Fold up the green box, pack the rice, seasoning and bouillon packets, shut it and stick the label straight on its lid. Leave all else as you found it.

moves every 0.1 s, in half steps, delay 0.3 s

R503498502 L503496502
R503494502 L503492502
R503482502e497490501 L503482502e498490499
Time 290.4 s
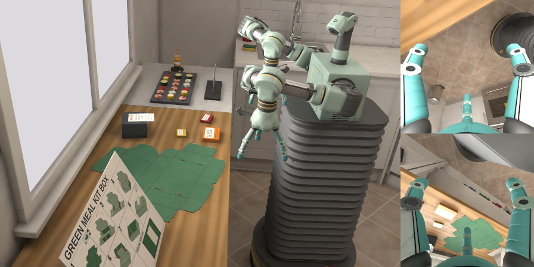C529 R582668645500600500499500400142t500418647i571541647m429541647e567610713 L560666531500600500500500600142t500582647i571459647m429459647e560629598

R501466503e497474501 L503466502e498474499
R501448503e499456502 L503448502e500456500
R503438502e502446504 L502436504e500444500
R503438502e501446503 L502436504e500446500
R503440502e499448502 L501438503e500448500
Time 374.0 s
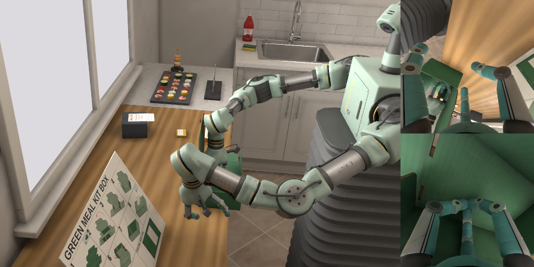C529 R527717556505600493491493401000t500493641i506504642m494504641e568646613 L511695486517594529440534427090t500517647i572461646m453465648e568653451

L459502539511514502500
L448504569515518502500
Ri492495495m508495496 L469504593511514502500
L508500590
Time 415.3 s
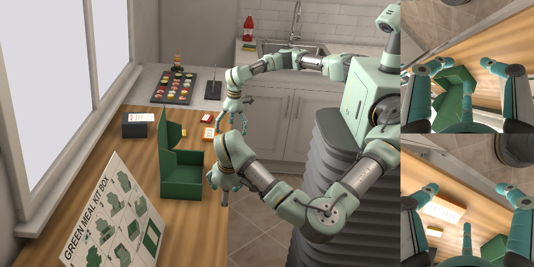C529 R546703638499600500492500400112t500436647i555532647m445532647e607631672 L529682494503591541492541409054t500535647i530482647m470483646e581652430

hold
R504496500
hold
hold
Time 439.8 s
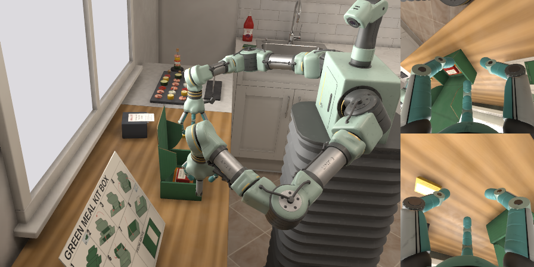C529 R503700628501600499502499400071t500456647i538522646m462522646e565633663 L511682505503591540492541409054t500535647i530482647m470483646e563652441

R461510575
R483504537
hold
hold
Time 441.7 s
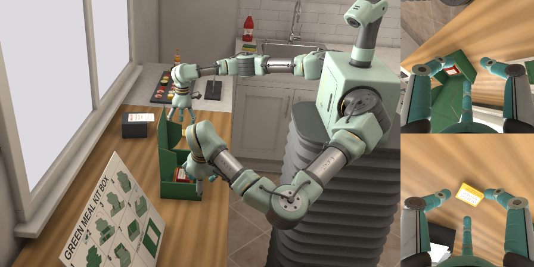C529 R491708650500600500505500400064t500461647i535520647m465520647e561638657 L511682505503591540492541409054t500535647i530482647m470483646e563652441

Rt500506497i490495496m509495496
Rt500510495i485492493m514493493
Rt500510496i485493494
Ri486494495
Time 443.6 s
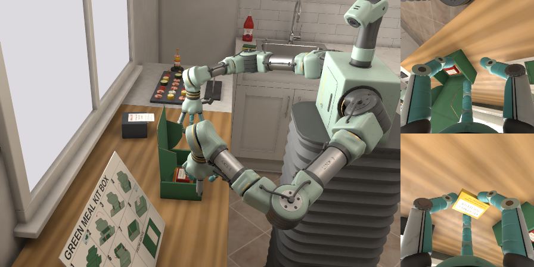C529 R504701627499600500499500400043t500472646i527515646m474514646e565634663 L511682505503591540492541409054t500535647i530482647m470483646e563652441

R537480381
R513490375m514495495
R492496370
R483498370
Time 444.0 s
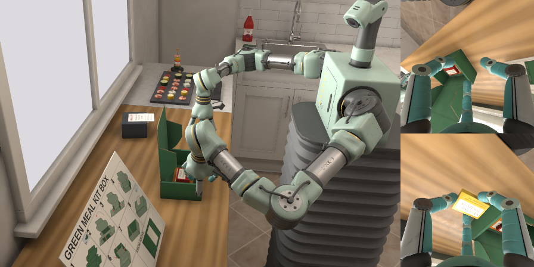C529 R514697607500600500495500400043t500472646i527515646m474514646e561631660 L511682505503591540492541409054t500535647i530482647m470483646e563652441

R470496376
R454496385
R438496392i485495495
R432496402
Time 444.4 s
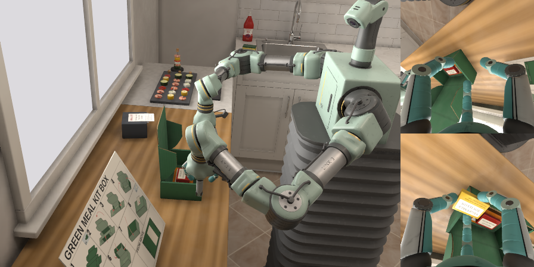C529 R514696585501600500494500400043t500472646i527515646m474515646e552630644 L511682505503591540492541409054t500535647i530482647m470483646e563652441

R452498432
hold
hold
hold
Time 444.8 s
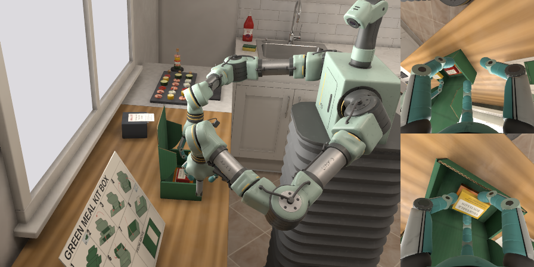C529 R504696565501600500494500400043t500472646i526515646m474515646e545630622 L511682505503591540492541409054t500535647i530482647m470483646e563652441

hold
hold
hold
R487530495
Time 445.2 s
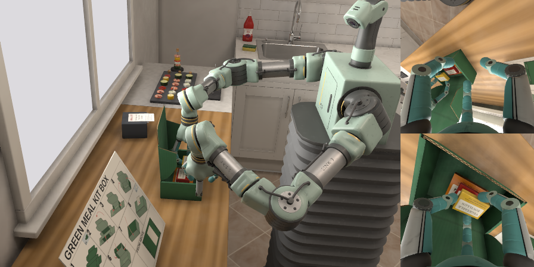C529 R501696561501600500495500400043t500472646i526515646m474515646e544630617 L511682505503591541492541409054t500535647i530482647m470483646e563652441

R475558495
R477566496
R488546500
R499522502
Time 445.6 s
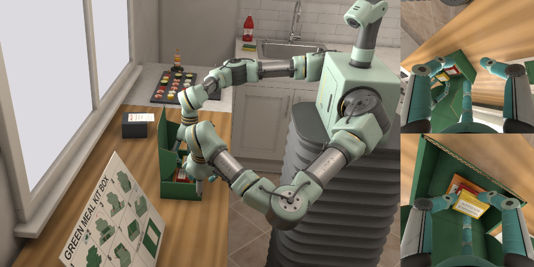C529 R500697561500600500495500400043t500472646i526515646m474515646e544631616 L511682505503591541492541409054t500535647i530482647m470483646e563652441

hold
Rt500508498m515495495
hold
hold
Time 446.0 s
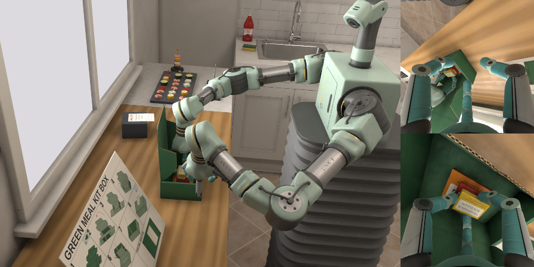C529 R497707560501600500495500400043t500472646i526515646m474515646e545637611 L511682505503591541492541409054t500535647i530482647m470483646e563652441

R502496501
hold
Rt500504499i492497498m508497498 Lt500508500i507496500m493496500
Rt500499500i499500500m501500500 Lt500516500i514492500m485492500
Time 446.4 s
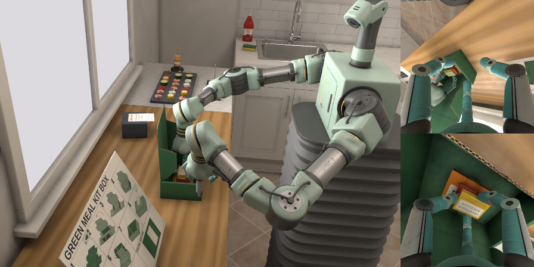C529 R497707560500600500495500400043t500473646i526515646m474515646e545638611 L511682505503591541492541409054t500535647i530482647m470483646e563652441

Rt500498500i501501500m499501500 Lt500523500i521488500m479488500
Rt500497500i502501500m498501500 Lt500525500i522487500m478487500
R503496502t500497500i503502500m497502500
Rt500491500i507504500m493504500
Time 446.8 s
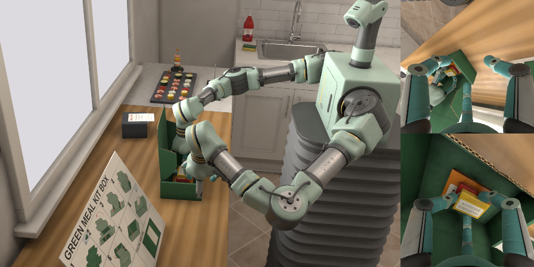C529 R497707560500600500495500400045t500472646i528516647m473516647e545637611 L511682505503591541492541409075t500546647i539478647m461478647e563652441

Rt500490500i507504500m492504500
Ri505503500m495503500
hold
hold
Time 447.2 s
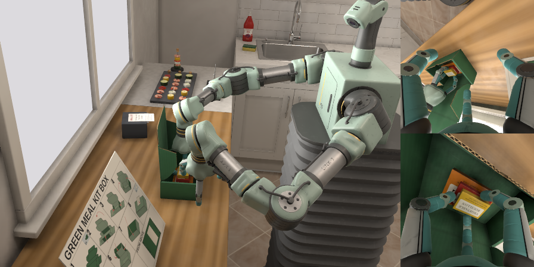C529 R497707560500600500495500400057t500465646i532519647m468518647e545637611 L511682505503591541492541409117t500567647i557467647m443467647e563652441

hold
R503496502
R503494502 L507486523495504504500
R503492502 L516466560488514509500
R512472503 L522446596479522516500
R529442503 L526434617474528517500
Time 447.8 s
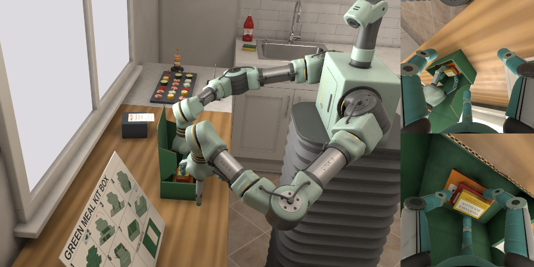C529 R497707560500600500495500400066t500459646i536521647m465520647e545637611 L511682505503591540492541409117t500567647i557467647m443467647e563652441

R547426514 L529432621473528519500e418438589
R566436534 L529432621474528517500e420430597
R576462561 L512434614477526516500e427428605
R578484580 L482438606479522513500e433426614
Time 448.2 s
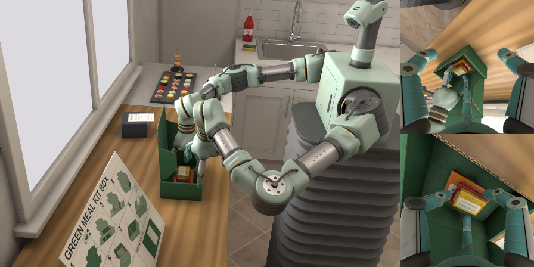C529 R499701560500600500495500400066t500459646i536521647m465520647e545635613 L515674520500596529477528407117t500567647i557467647m443467647e554646448

R564494588494500499500 L450440598480520511500e443436624
R547496583482500499500 L431440594482518510500
R531496574470500499500 L426440591483518509500
R522496566462500501500 L426440591483516509500
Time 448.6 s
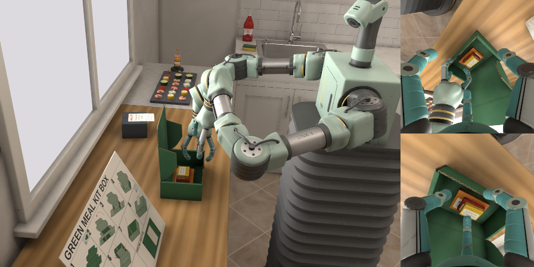C529 R512695570500600500495500400066t500459646i536521647m465520647e546629628 L515663539494599516461512409117t500567647i557467647m443467647e541633466

R517496563458500501500 L423442587485516510500
R516494560457502503500 L419446580485514510500
R515494557460502502500 L413456558489512507500
R515494550464502502500 L409470533e512468614
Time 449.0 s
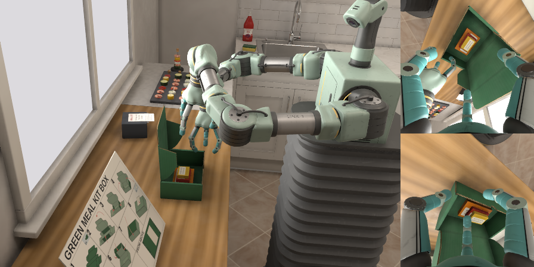C529 R517695582499598482495482402066t500459646i536521647m465520647e555633649 L502654555490599506452500413117t500567647i557467647m443467647e535621488

R510496543468500500500e558534552 L411484510e516474600
R484500532474500501500 L433494496
R452512523484500500500 L466502491
R445510512491500499500
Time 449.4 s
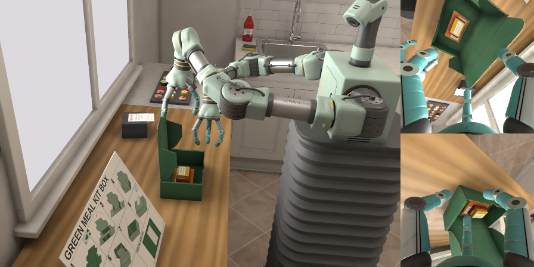C529 R519694591498591459494459409066t500459646i536521647m465520647e568640665 L486647566487599500446493416117t500567647i557467647m443467647e535613511

R464504502 L500496493
R489500498
hold
hold
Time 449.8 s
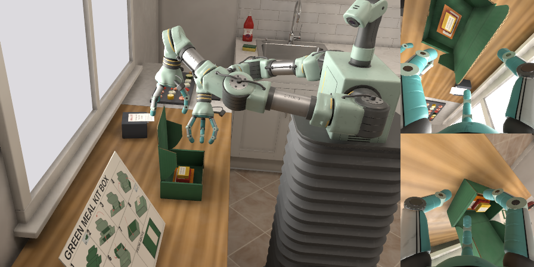C529 R512696595498587450494450414066t500459646i536521647m465520647e571644667 L479646566487599500446493416118t500567647i557467647m443467647e537610520

hold
hold
hold
R500498496 L507498492
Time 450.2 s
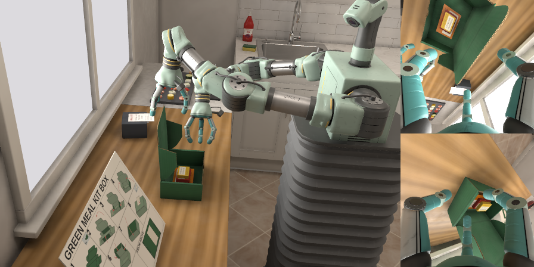C529 R512696596498587450494450414066t500459646i536521647m465520647e571644666 L479646566487599500446493416118t500567647i557467647m443467647e537610520

R500498496
hold
R502496497 L507496495
hold
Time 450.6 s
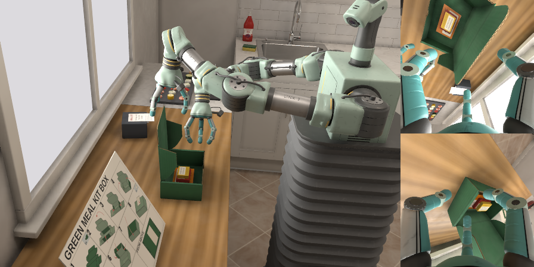C529 R511696595498587450494450414066t500459646i536521647m465520647e571644666 L479647565487599500446493416118t500567647i557467647m443467647e537611520

hold
L514514492
L520532489
L520550489
L514550492
